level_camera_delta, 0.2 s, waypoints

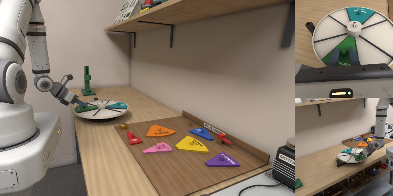R -335 292 910, 58 61 54, 68 -1 -73, 26. Camera 374, 1 26 97, 100 -3 0

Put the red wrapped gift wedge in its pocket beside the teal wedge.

R504485496500502500500
